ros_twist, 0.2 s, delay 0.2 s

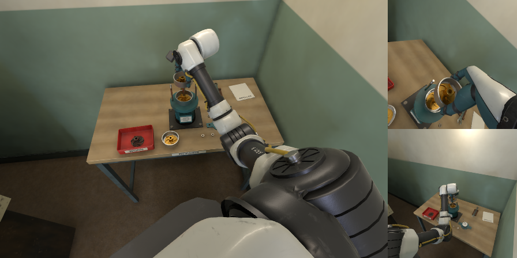R 571 -372 259, 6 4 -100, 99 -15 5, 76, tips 15 0 126, 23 93 128, 7 88 126, -10 43 56, -22 42 51. Base. Head -36 54. Camera 54 -48 732, 47 -35 -81, -59 -81 0

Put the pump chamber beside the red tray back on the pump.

twist: {linear: {x: -0.001, y: -0.001, z: -0.018}, angular: {x: 0.00, y: 0.00, z: 0.00}}
gripper: {position: 0.061}
thumb: {thumb_x: 0.000, thumb_y: 0.000, thumb_z: 0.000}
index: {index_x: 0.000, index_y: 0.000, index_z: 0.000}
middle: {middle_x: 0.000, middle_y: 0.000, middle_z: 0.000}
ring: {ring_x: 0.000, ring_y: 0.000, ring_z: 0.000}
little: {little_x: 0.000, little_y: 0.000, little_z: 0.000}
cmd_vel: {linear: {x: 0.000, y: 0.000}, angular: {z: 0.00}}
head: {pan: 0.00, tilt: 0.00}
